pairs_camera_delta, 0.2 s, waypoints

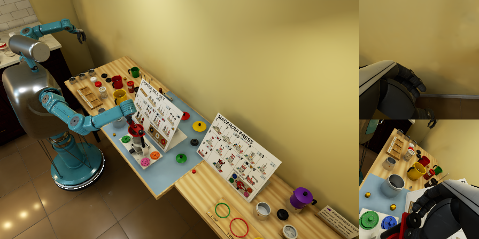R -289 0 1302, 1 66 75, -27 -72 64, 32, tips 15 23 124, 24 70 125, 7 70 126. L -835 -676 1938, 0 66 75, -16 74 -65, 33, tips 15 -23 124, 24 -71 125, 6 -71 125. Base. Camera 1199, 0 -67 -75

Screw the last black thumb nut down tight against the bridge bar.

R: position x=+0 y=+0 z=+0 rotation rx=-0.5 ry=-5.9 rz=-7.4 thumb thumb_x=-1 thumb_y=+0 thumb_z=+0 index index_x=+0 index_y=+0 index_z=+0 middle middle_x=+0 middle_y=+0 middle_z=+0 | L: position x=+0 y=+0 z=-1 thumb thumb_x=+0 thumb_y=+0 thumb_z=+0 index index_x=-1 index_y=+0 index_z=+0 | base forward=+0 left=+0 turn_left=+0.0
